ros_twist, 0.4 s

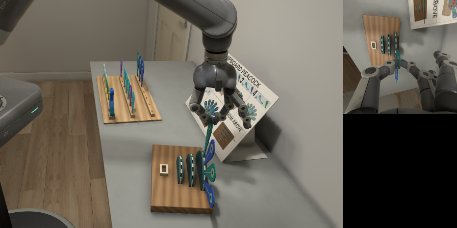R 681 168 247, 13 4 -99, 96 25 13, 0, tips 0 -13 175, 30 95 176, 0 8 178, -30 95 176. Base. Camera 672 -567 694, -12 84 -53, 97 21 11

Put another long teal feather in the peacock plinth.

twist: {linear: {x: 0.000, y: 0.001, z: -0.023}, angular: {x: 0.00, y: 0.00, z: 0.00}}
gripper: {position: 0.000}
thumb: {thumb_x: 0.000, thumb_y: 0.000, thumb_z: 0.000}
index: {index_x: 0.000, index_y: 0.000, index_z: 0.000}
middle: {middle_x: 0.000, middle_y: 0.000, middle_z: 0.000}
ring: {ring_x: 0.000, ring_y: 0.000, ring_z: 0.000}
cmd_vel: {linear: {x: 0.000, y: 0.000}, angular: {z: 0.000}}
